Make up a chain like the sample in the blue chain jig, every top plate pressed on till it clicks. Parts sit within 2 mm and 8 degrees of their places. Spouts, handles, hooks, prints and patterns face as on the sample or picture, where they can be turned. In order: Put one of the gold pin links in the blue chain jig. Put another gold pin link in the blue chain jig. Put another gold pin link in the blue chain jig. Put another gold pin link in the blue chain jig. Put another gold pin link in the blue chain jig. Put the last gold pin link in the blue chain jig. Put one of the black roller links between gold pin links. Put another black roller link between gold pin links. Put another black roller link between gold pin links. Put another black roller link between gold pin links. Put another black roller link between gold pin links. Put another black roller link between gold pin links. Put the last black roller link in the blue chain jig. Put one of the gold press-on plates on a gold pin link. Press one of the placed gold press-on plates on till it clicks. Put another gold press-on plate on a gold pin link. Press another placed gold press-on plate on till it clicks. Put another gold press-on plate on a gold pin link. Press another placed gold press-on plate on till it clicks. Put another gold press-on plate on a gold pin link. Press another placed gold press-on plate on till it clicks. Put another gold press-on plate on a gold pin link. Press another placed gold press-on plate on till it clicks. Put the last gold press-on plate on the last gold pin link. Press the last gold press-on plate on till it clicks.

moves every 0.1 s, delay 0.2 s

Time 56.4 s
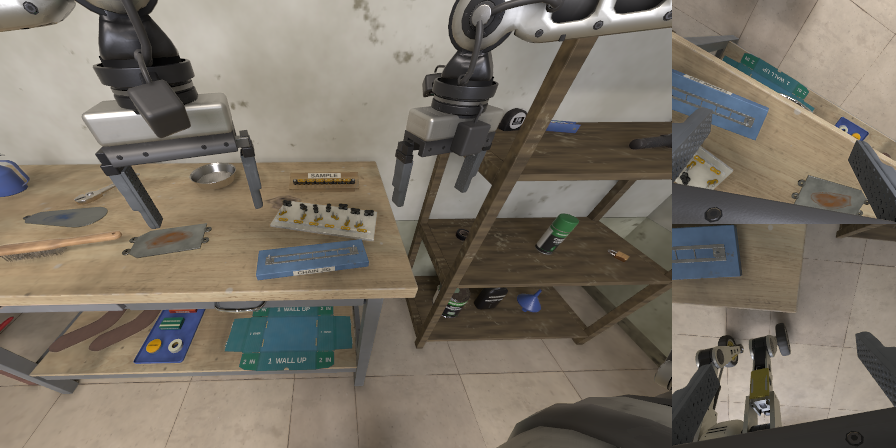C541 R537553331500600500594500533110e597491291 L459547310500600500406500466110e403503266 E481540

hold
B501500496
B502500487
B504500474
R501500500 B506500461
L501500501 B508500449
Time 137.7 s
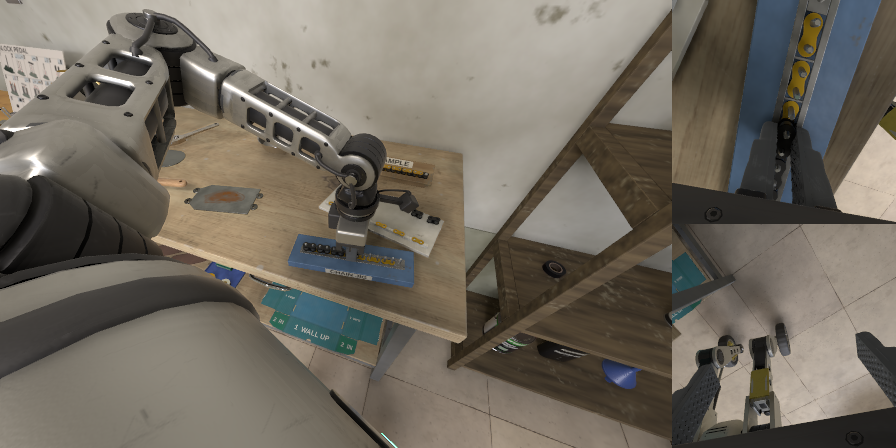C548 R606551252500600500578500438110e604488180 L508601321500600500480500402015e442521340 E539548

hold
L500495500
L500488500
L502485502500501500500
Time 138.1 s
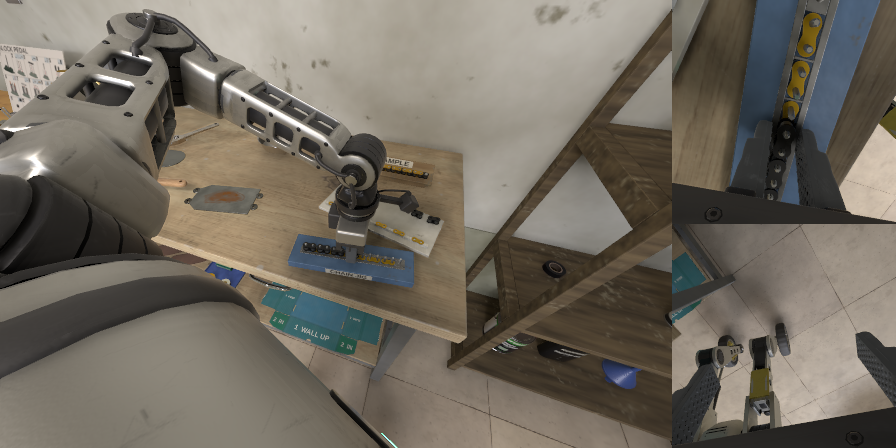C548 R606551252500600500578500438110e604488180 L507600321500600500480500402020e442521340 E539548

L506489506500503500503
L512493514500506500500
L520496523500507500500
L526498530500507500500e520497503
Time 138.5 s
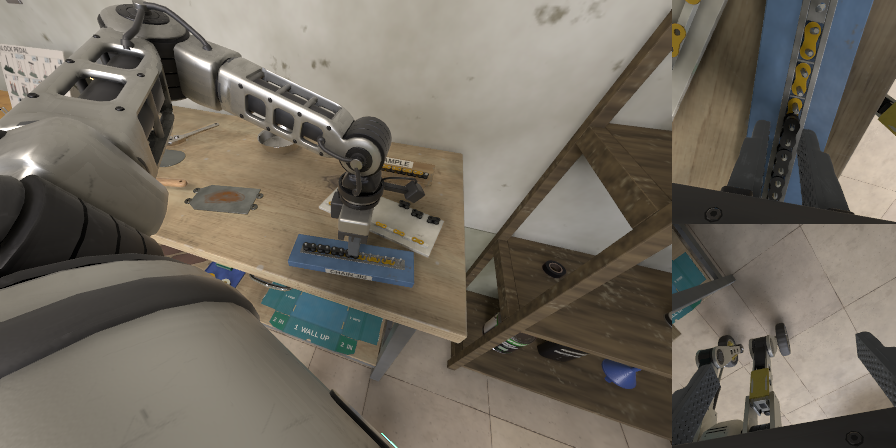C548 R606551252500600500578500438110e604488180 L509595323500600500476500403023e442519339 E539548

L529499533500507500500e524498503
L530499535500507500500e527499502
L531500535500507500500
L531501535501507500500
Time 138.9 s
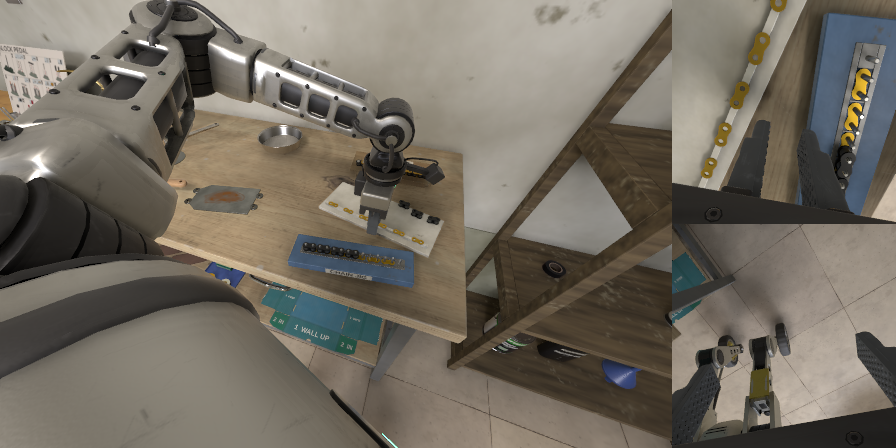C548 R606551252500600500578500438110e604488180 L521594336500600500466500406023e450518340 E539548

L530504535501507499500
L529508534500507499500
L527512531500507500500
L522512525501507500500
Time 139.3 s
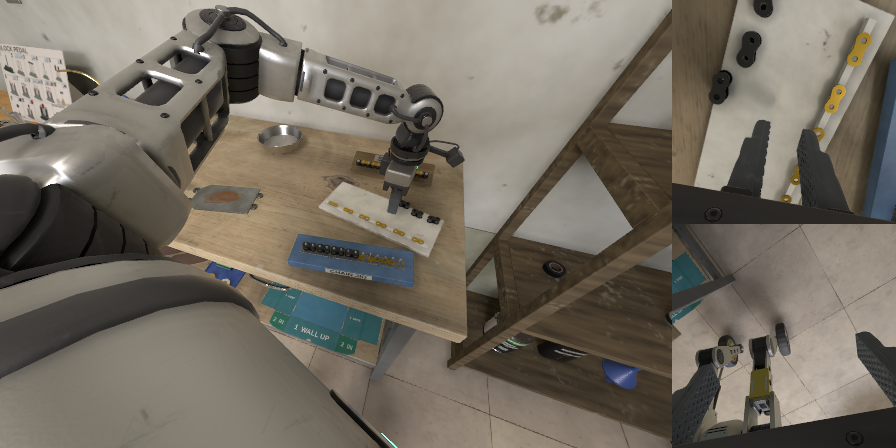C548 R606551252500600500578500438110e604488180 L534595352500600500456500410023e464520341 E539548

L515510517501506499500
L508506510501504499500
hold
hold
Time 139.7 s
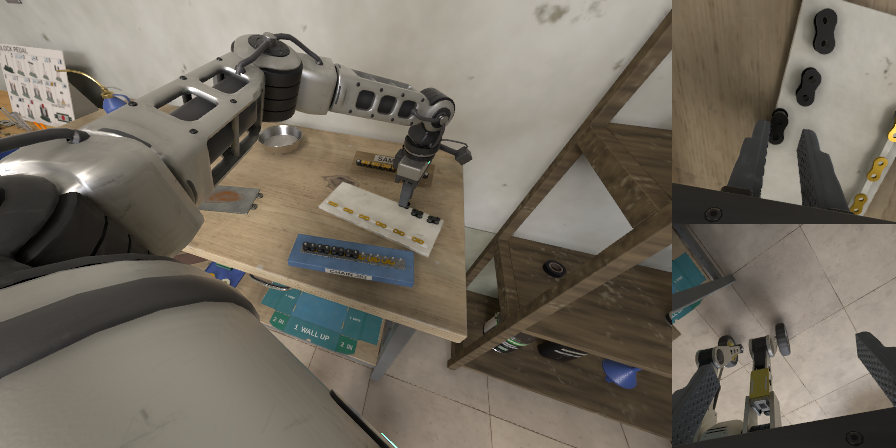C548 R606551252500600500578500438110e604488180 L543600361500600500448500415023e476526339 E539548

L500500500500500500500
hold
hold
L500505500
L500510500500499500500
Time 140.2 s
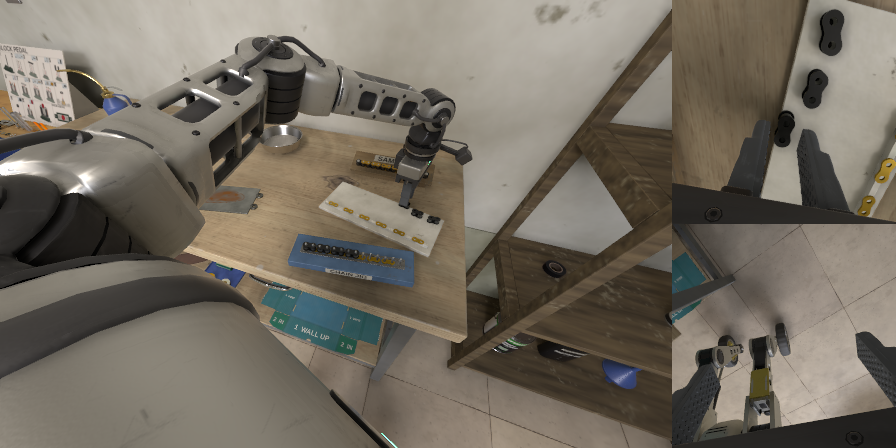C548 R606551252500600500578500438110e604488180 L543600362500600500447500415023e477527339 E539548

L500510500
L500507500
hold
L499501501
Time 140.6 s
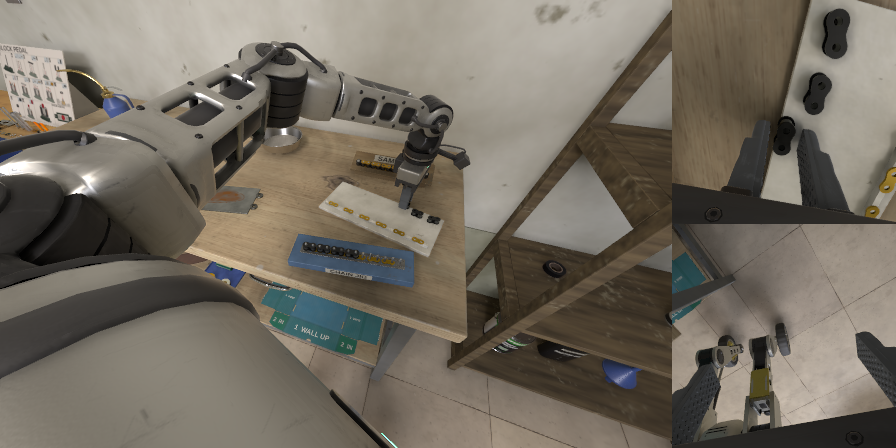C548 R606551252500600500578500438110e604488180 L543603361500600500447500415023e477528339 E539548

L500500501500500500476
hold
hold
hold
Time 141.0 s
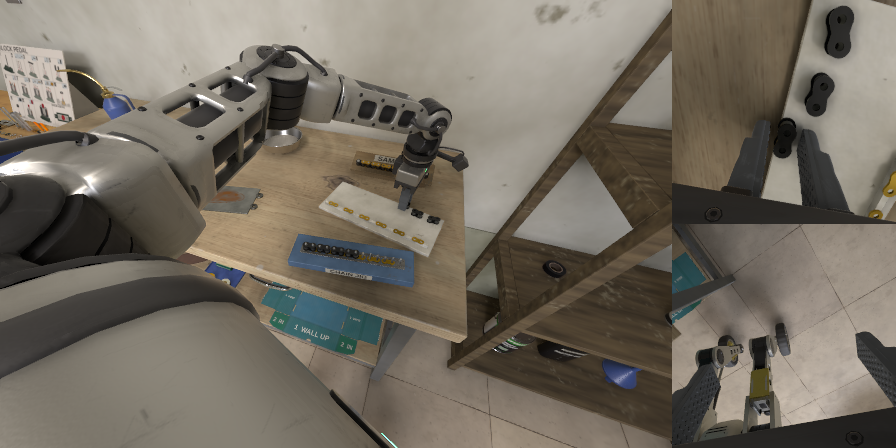C548 R606551252500600500578500438110e604488180 L543604362500600500448500415018e478529339 E539548

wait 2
L500491500
L499482499500499500500
L496479494500497500500
L492481487500495500500
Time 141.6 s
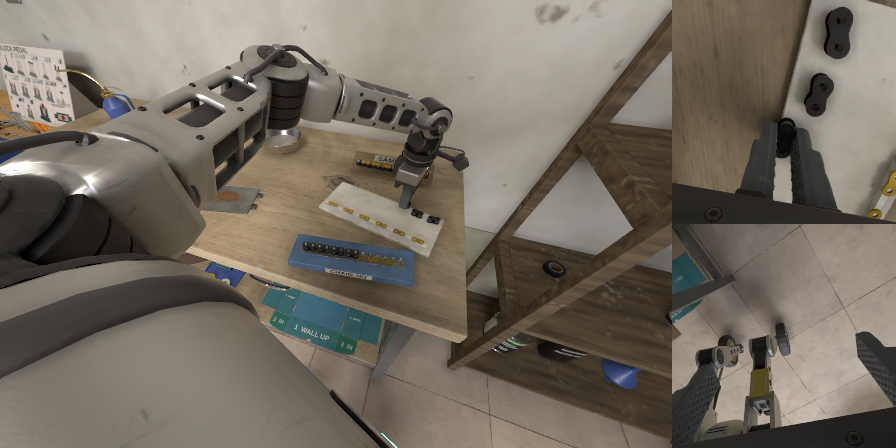C548 R606551252500600500578500438110e604488180 L543604362500600500447500415012e477528339 E539548

L484484477500493500500e477482503
L477488467500492500500
L473493459499492500500
L471498456499492501500
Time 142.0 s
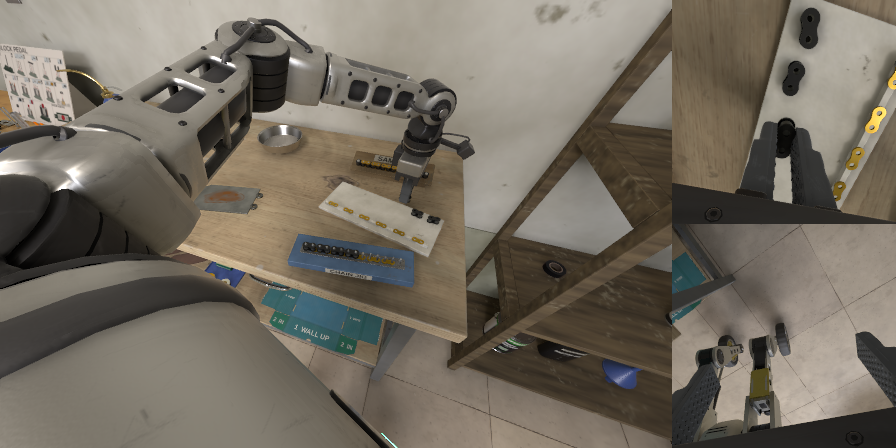C548 R606551252500600500578500438110e604488180 L541595358500600501452501412012e471522340 E539548

L470501455499492501500
L470501455500492500500
L471502457500492500500
L475504462499492501500e485496499
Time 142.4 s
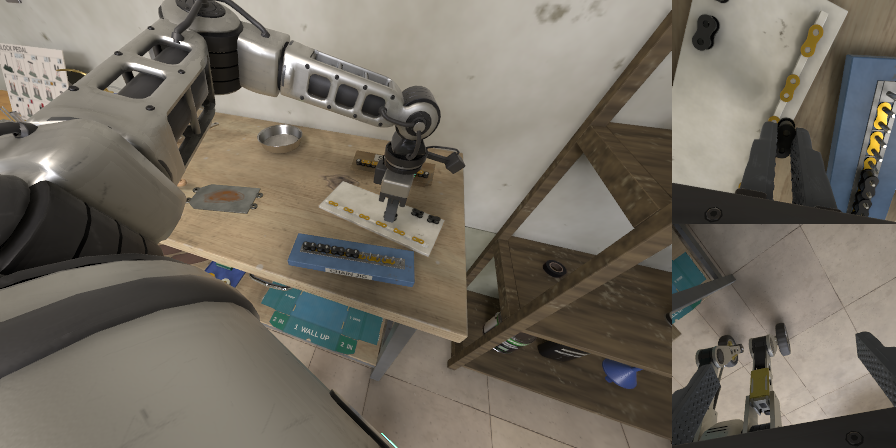C548 R606551252500600500578500438110e604488180 L527592337500600500465500406012e457517341 E539548

L482505473499492501500
L489504484500493500500
L495504492
L499504498
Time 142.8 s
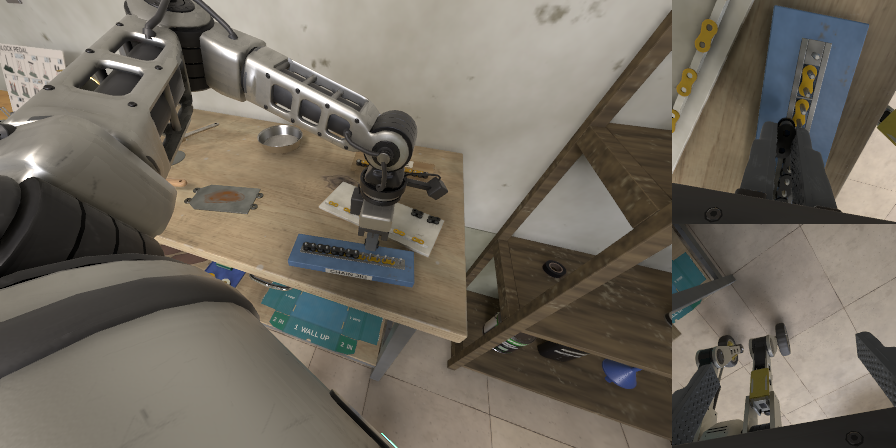C548 R606551252500600500578500438110e604488180 L517594322500600500475500403012e450516340 E539548

L500503500
hold
hold
L500501500
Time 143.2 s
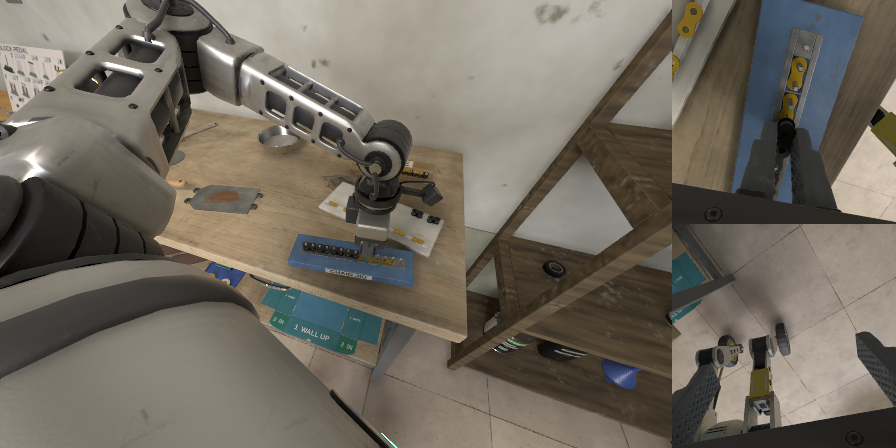C548 R606551252500600500578500438110e604488180 L515595319500600500480500402012e450517340 E539548

L500502500
L500502500
L500502500
L500503500
L500504500
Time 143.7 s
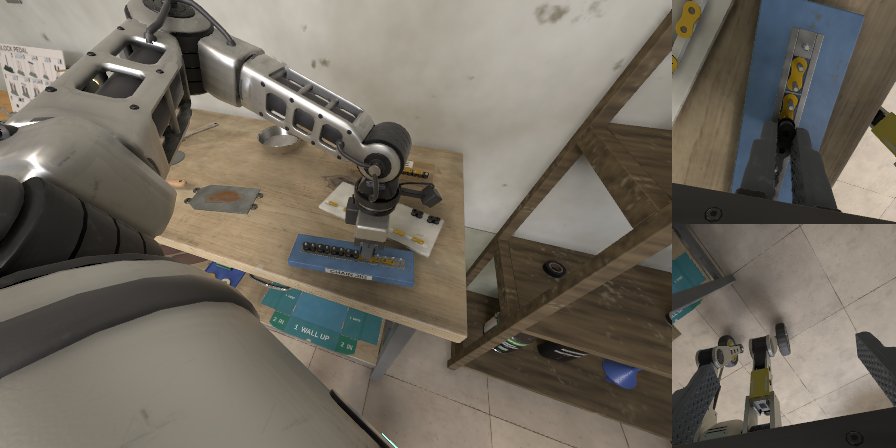C548 R606551252500600500578500438110e604488180 L515596319500600500480500402012e450517340 E539548

hold
hold
hold
L500504500
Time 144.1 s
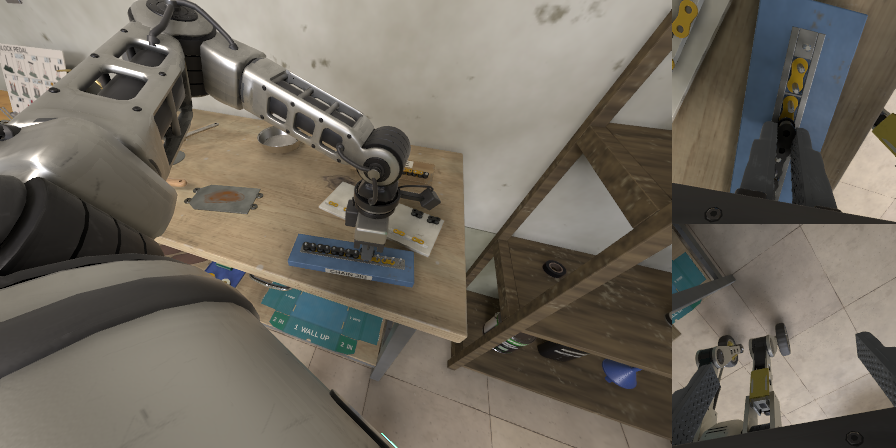C548 R606551252500600500578500438110e604488180 L515597319500600500480500402012e450518340 E539548

L500508500
L500507500
L500505500
hold
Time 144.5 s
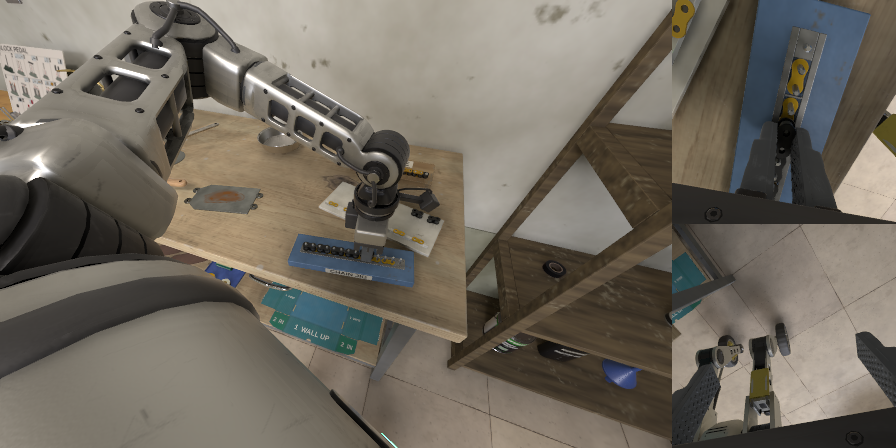C548 R606551252500600500578500438110e604488180 L515599319500600500480500402012e451519340 E539548

hold
hold
L500500500500500500510
L500500500500500500508
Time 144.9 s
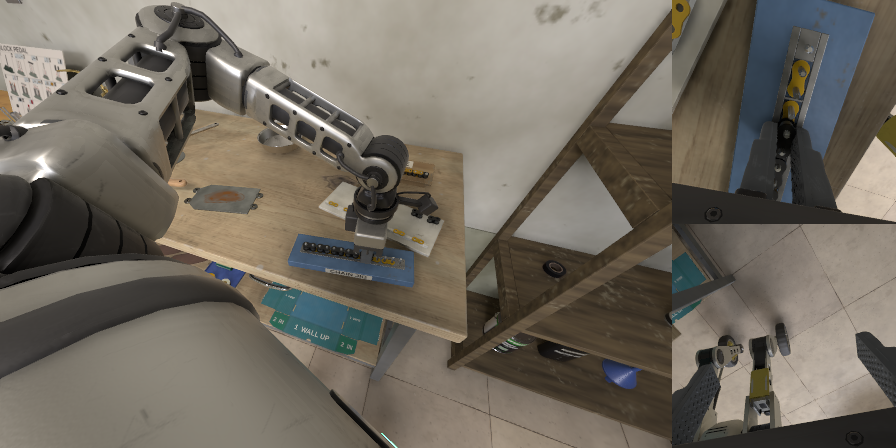C548 R606551252500600500578500438110e604488180 L515600319500600500480500402012e451520341 E539548

hold
hold
L500496500
L500488500
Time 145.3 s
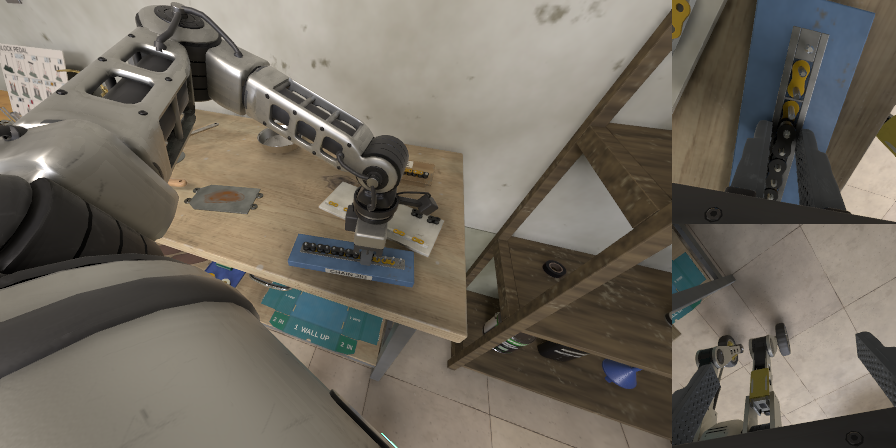C548 R606551252500600500578500438110e604488180 L515600319500600500480500402020e451520341 E539548

L503485502500501500500
L507489506500504500503
L514494514500507500500
L523496524500509500500
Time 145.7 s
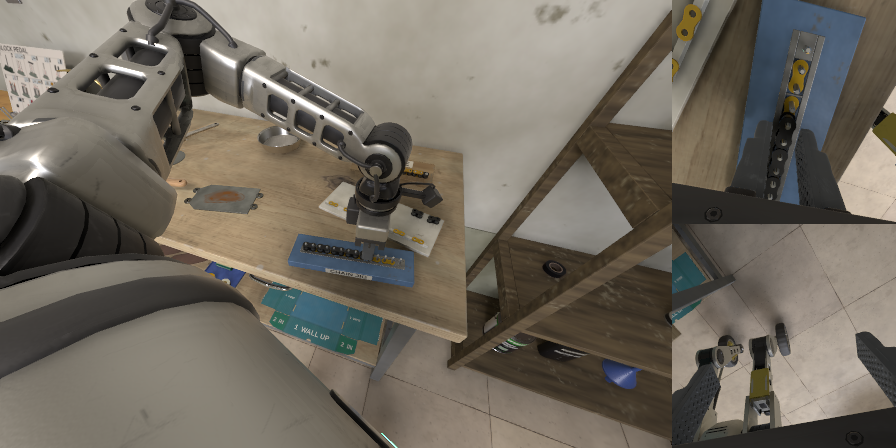C548 R606551252500600500578500438110e604488180 L516596320500600500478501402021e450518340 E539548

L531497531500510500500e523499501
L535499534500510500500e530501500
L537501535500509500500e532504499
L536504536500509500500e533509498
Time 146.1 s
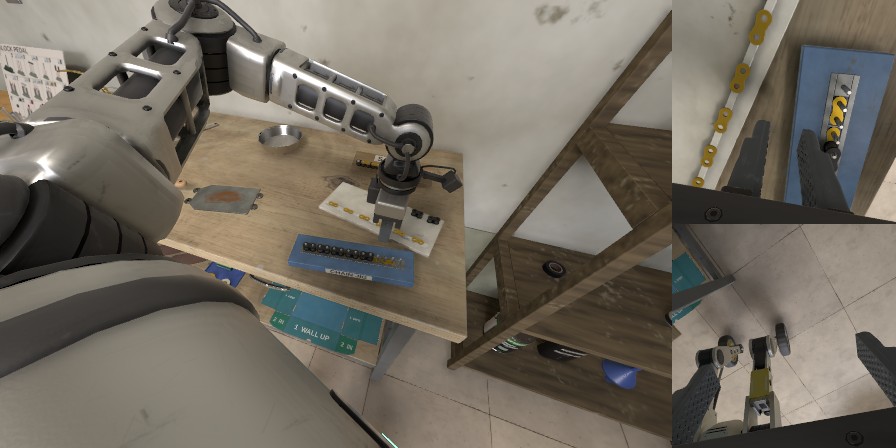C548 R606551252500600500578500438110e604488180 L525594329500600500467500406023e457518341 E539548

L535507535500509500500e534510496
L533512533500509500500
L527512526501509499500
L518510517501509499500
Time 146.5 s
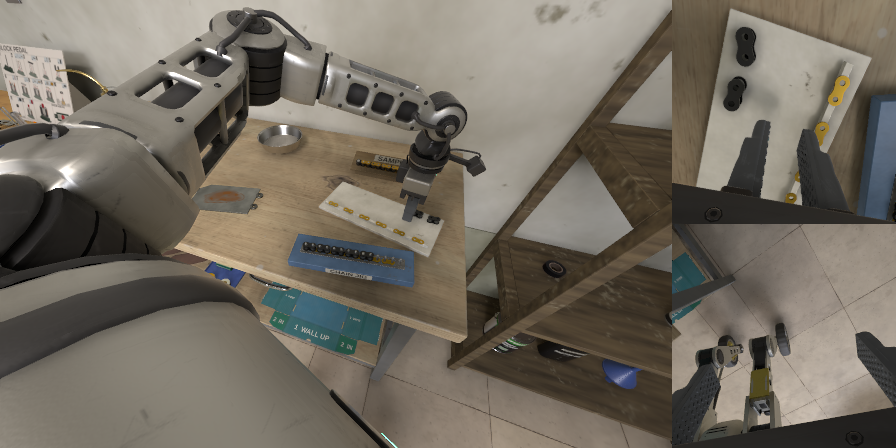C548 R606551252500600500578500438110e604488180 L542596346499600499452499412023e472521340 E539548

L509506510501506500500
hold
hold
hold
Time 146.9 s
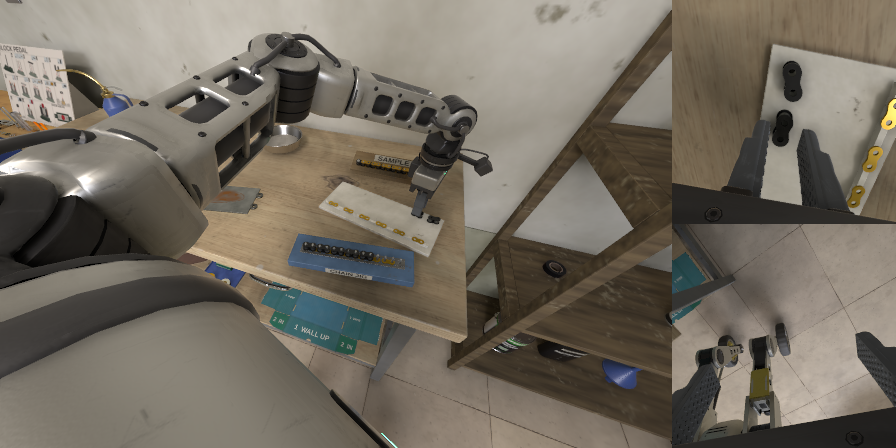C548 R606551252500600500578500438110e604488180 L549600353500600500444500417023e482526337 E539548

L500505501
L500510501
L500510500
L500507500
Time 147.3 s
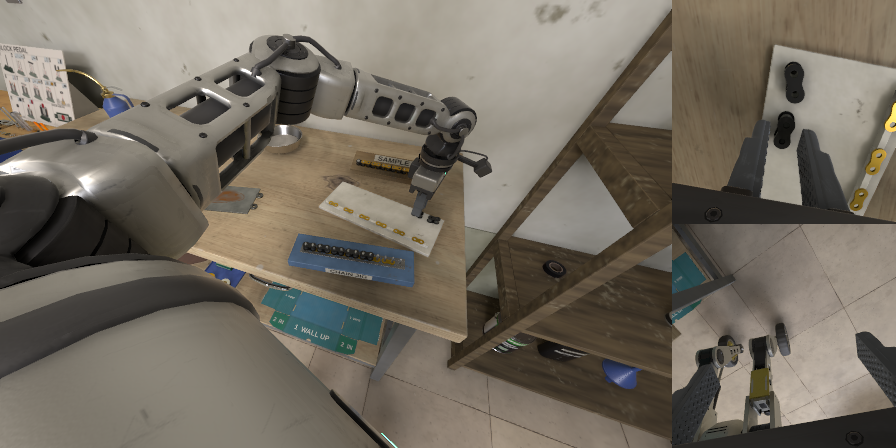C548 R606551252500600500578500438110e604488180 L549600353500600500444500417023e482526337 E539548

hold
L500501500
L500500500500500500476
hold
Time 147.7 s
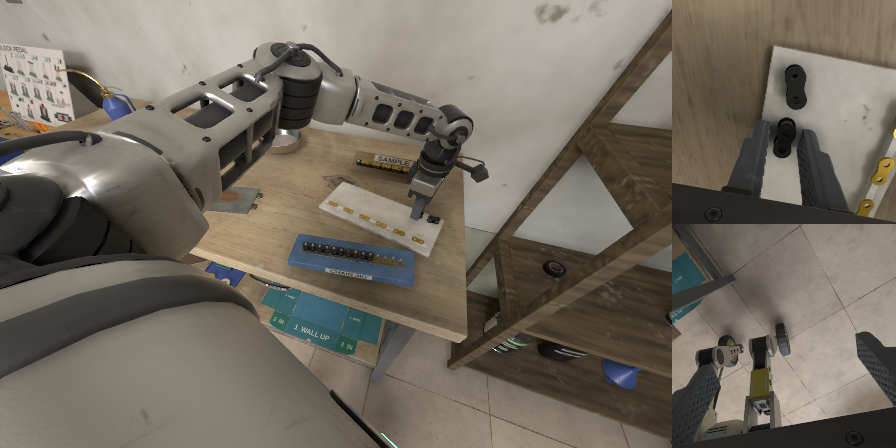C548 R606551252500600500578500438110e604488180 L549604353500600500444500417023e482528337 E539548

hold
hold
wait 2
L500492500
L499483499500499500500
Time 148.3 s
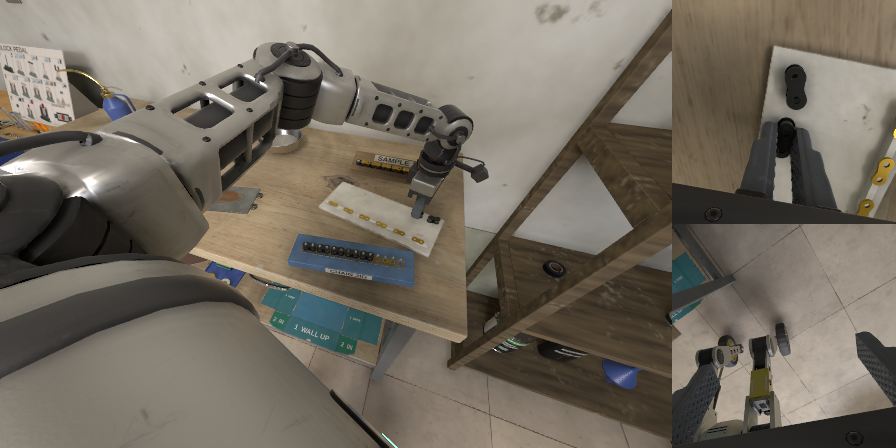C548 R606551252500600500578500438110e604488180 L549604353500600500444500417012e482528337 E539548

L496478495500496500500
L492480490500494500500
L486484481500492500500
L478489472500491500500
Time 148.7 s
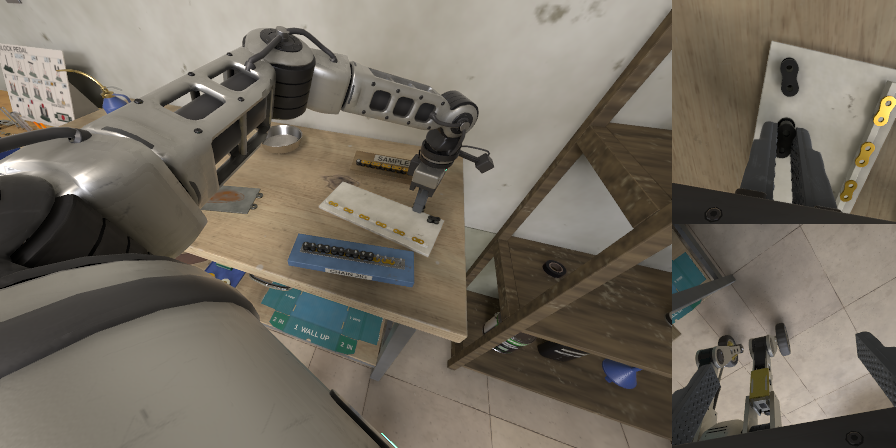C548 R606551252500600500578500438110e604488180 L548597352500600500447500415012e480524338 E539548

L473494466499491500500
L472497463499491500500
L471500462500491500500e476491502
L471502463500491501500e479492501
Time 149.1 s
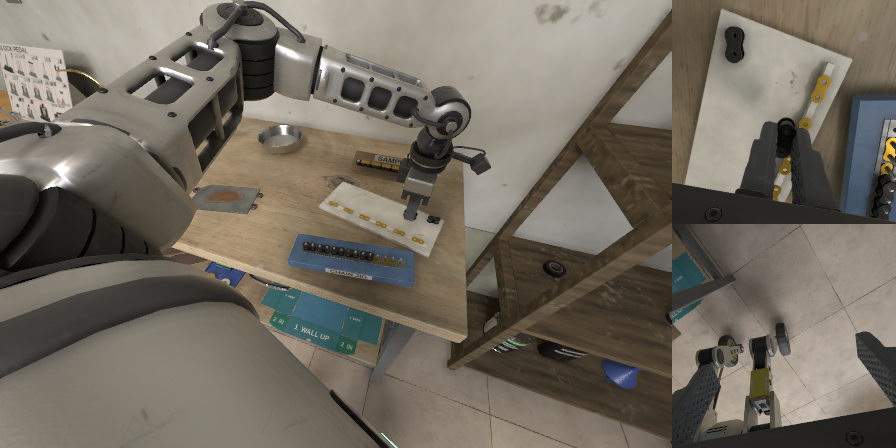C548 R606551252500600500578500438110e604488180 L538592339500600500459500409012e470519340 E539548

L473502465499491501500e483494500
L476504469499491500500
L483504477500491500500
L489504486500492500500
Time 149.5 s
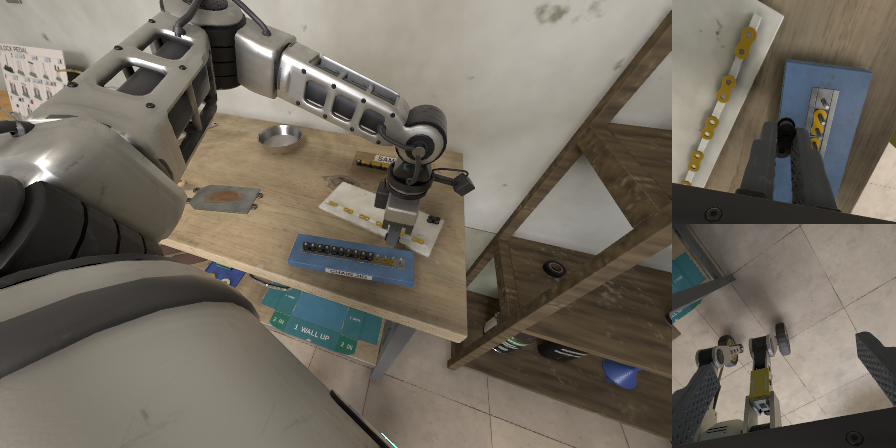C548 R606551252500600500578500438110e604488180 L526593323500600500471500404012e461516340 E539548

L495504494
L499504498
hold
L500501500
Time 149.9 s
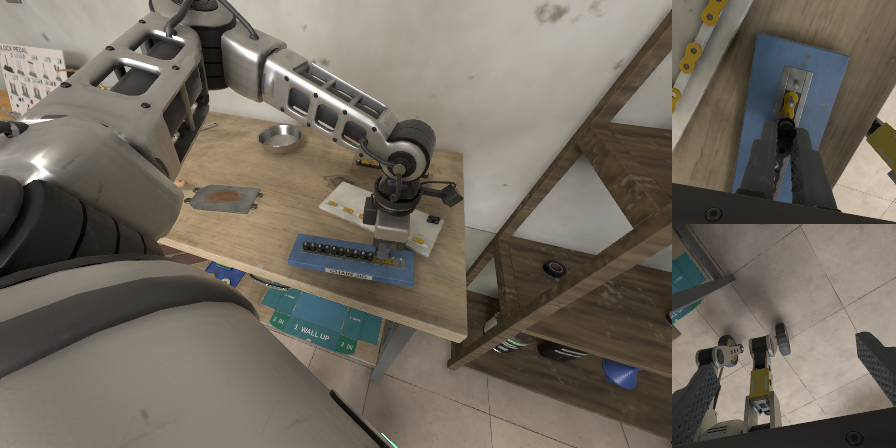C548 R606551252500600500578500438110e604488180 L522595318500600500480501402012e457516340 E539548

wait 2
L501501500
L501502500
L500502500
L500502500
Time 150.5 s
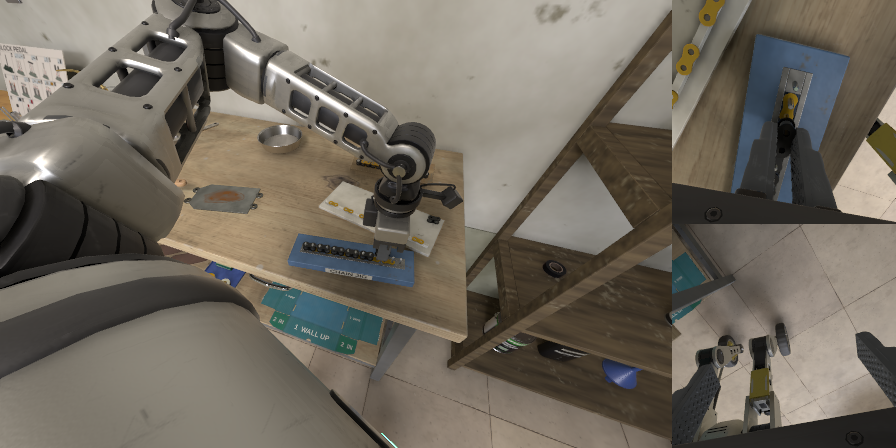C548 R606551252500600500578500438110e604488180 L522595318500600500480500402012e458516340 E539548

L500503500
L500504500
hold
hold
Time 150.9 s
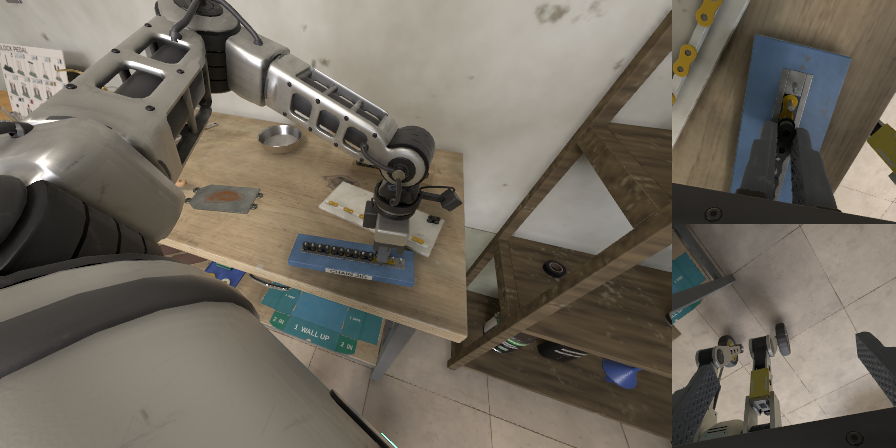C548 R606551252500600500578500438110e604488180 L522597318500600500480500402012e458517340 E539548

hold
L500504501
L500507501
L500507500
L500506500
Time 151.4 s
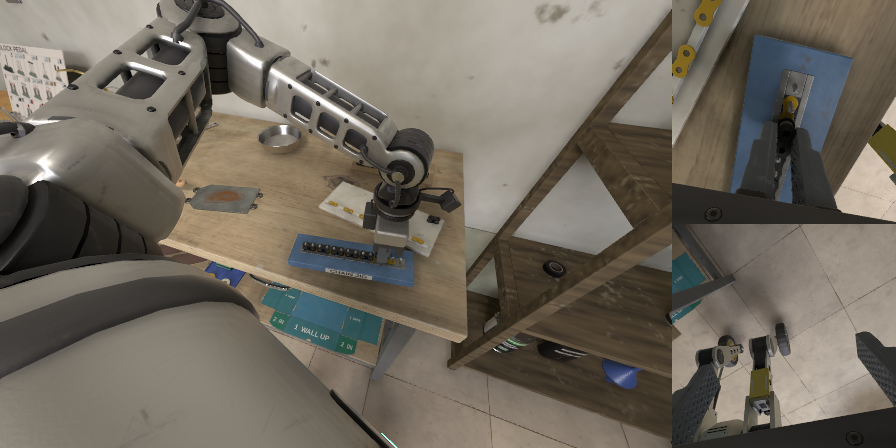C548 R606551252500600500578500438110e604488180 L522598318500600500480500402012e458518341 E539548

hold
hold
L500501500500500500510
L500500500500500500508
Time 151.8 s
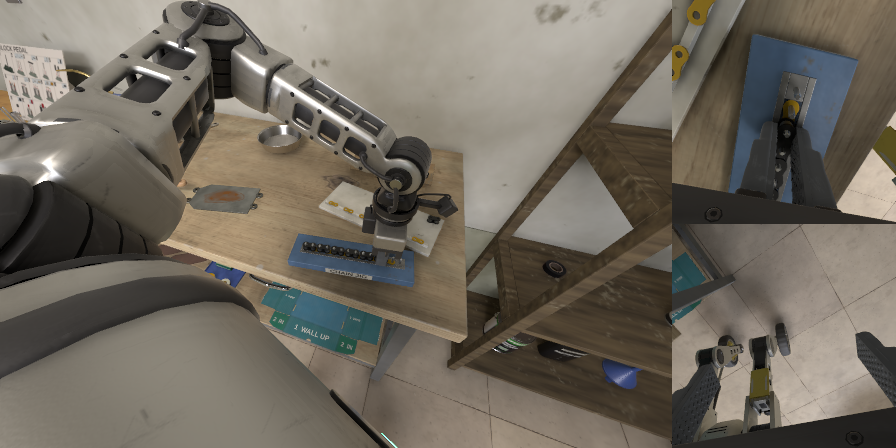C548 R606551252500600500578500438110e604488180 L522600318500600500480500402012e459519341 E539548

hold
L500500500
hold
L500494500
L500486500
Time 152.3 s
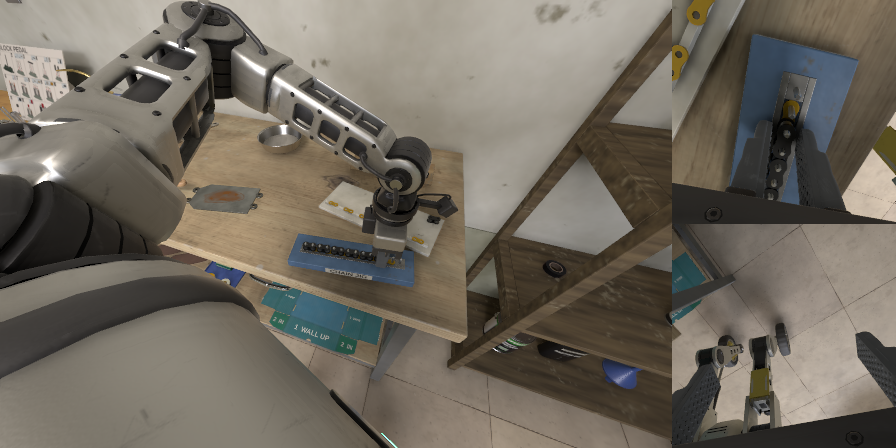C548 R606551252500600500578500438110e604488180 L522600318500600500480500402020e459519341 E539548

L504485503500500500503
L509490507500501500500
L518494515500502500500
L527497523500503500500e519499499
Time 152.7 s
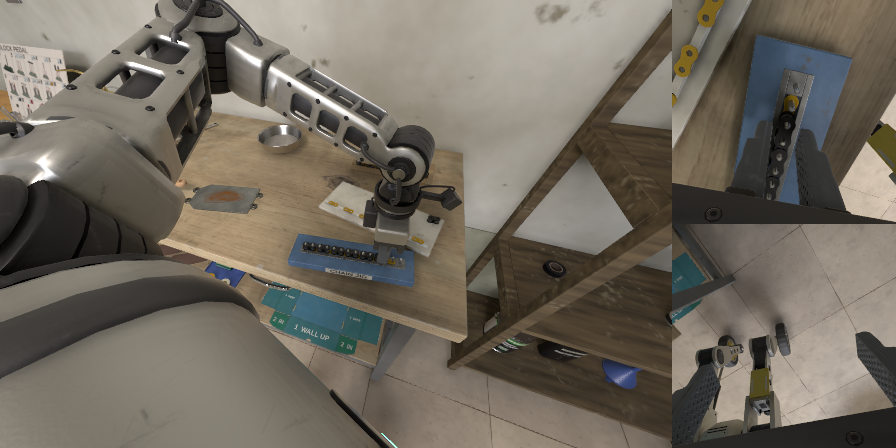C548 R606551252500600500578500438110e604488180 L523596318500600500480500402020e458517341 E539548

L534498528500503500500e526500498
L537499531500502500500
L538502531500502500500
L538505531500503500500
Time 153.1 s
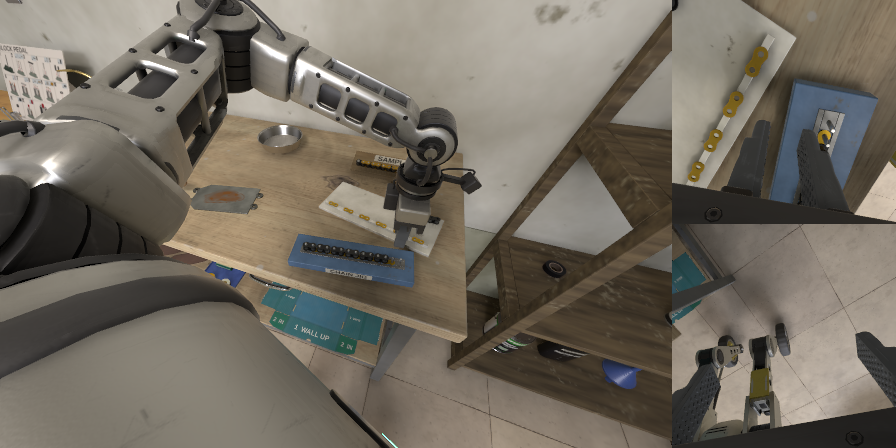C548 R606551252500600500578500438110e604488180 L532594326500600500477500403023e466517340 E539548

L536509530500503500500
L533513528501502500500
L525512521501502499500
L516508513501502499500
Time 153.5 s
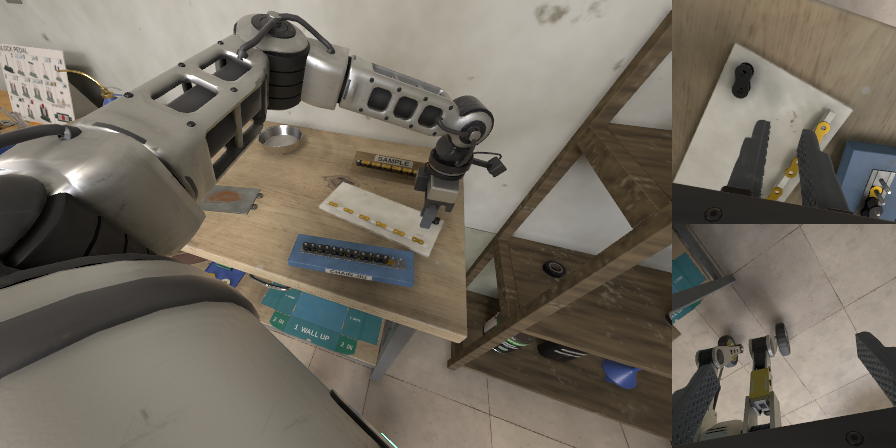C548 R606551252500600500578500438110e604488180 L550596341499600499473499404023e481522337 E539548

L507504507
L502502502500501500500
hold
hold
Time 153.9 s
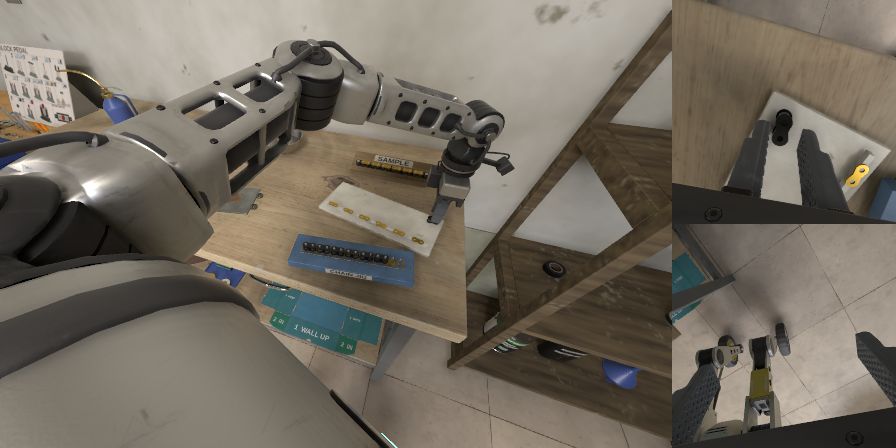C548 R606551252500600500578500438110e604488180 L558600347500600500470500405023e489527334 E539548

L500505501
L500510501501499500500
L500510500
L500507500
